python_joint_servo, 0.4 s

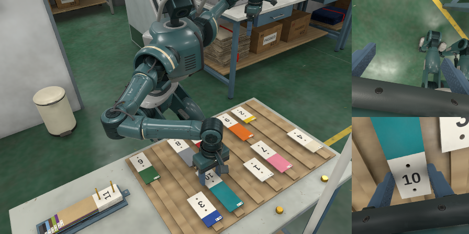R joints 65 83 -62 101 -93 94 -132, 397 -462 830, 0 -1 -100, -50 -87 1, 55. L joints 171 83 -133 125 -61 115 -135, 273 359 1014, 0 1 -100, 1 -100 -1, 110. Torso joints 262. Base. Camera 609 -1002 1570, -40 66 -63, 88 48 -6
right.servo_j([1.130, 1.441, -1.083, 1.771, -1.620, 1.635, -2.302])
right.gripper.move(0.055)
left.servo_j([2.978, 1.453, -2.324, 2.185, -1.069, 2.013, -2.348])
left.gripper.move(0.110)
torso.move(0.262)
base.move(0.000, 0.000, 0.000)

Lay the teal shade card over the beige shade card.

right.servo_j([1.210, 1.497, -1.001, 1.782, -1.560, 1.783, -2.111])
right.gripper.move(0.045)
left.servo_j([2.978, 1.454, -2.323, 2.186, -1.069, 2.014, -2.347])
